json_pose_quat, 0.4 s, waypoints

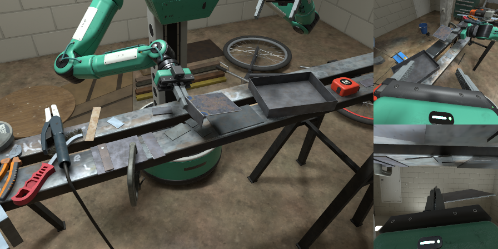R 675 -239 985, 95 1 -30, -7 98 -19, 3. L 506 156 1126, 56 -63 -53, -81 -56 -18, 110. Camera 1357 -538 1563, -68 30 -66, 39 92 1
{"right": {"position": [0.675, -0.239, 0.985], "rotation": [0.589, -0.083, 0.802, -0.057], "gripper": 0.003}, "left": {"position": [0.506, 0.156, 1.126], "rotation": [0.149, 0.754, -0.444, 0.461], "gripper": 0.110}}

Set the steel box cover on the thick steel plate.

{"right": {"position": [0.672, -0.155, 0.967], "rotation": [0.584, -0.109, 0.801, -0.074], "gripper": 0.000}, "left": {"rotation": [0.149, 0.753, -0.444, 0.461]}}
